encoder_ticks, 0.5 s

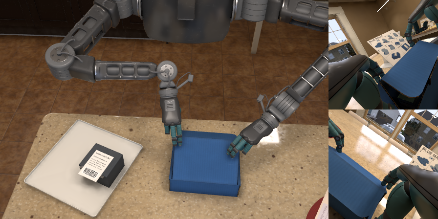R joints 76 34 -96 129 29 -84 94, 426 -13 161, 9 8 -99, 99 12 10, 79, tips 15 0 124, 24 94 126, 6 94 125, -10 40 66. L joints 98 76 -131 122 -87 -2 170, 465 199 134, 21 -40 -89, -70 58 -42, 58, tips 15 -11 124, 23 -85 125, 6 -83 125, -10 -40 66. Torso joints 487. Base. Camera 1222 31 1150, -67 -7 -74, -8 100 -2
2913,2440,953,3521,2380,1091,3119,79,15,0,124,24,94,126,6,94,125,-10,40,66,3165,2916,554,3432,1056,2026,3987,58,15,-11,124,23,-85,125,6,-83,125,-10,-40,66,487,0,0,2048

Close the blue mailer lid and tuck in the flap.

2909,2225,975,3340,2463,976,3171,79,15,0,124,24,94,126,6,94,125,-10,40,65,3219,2906,498,3435,1057,2015,3996,58,15,-11,124,24,-82,126,6,-83,125,-10,-40,66,485,0,0,2048
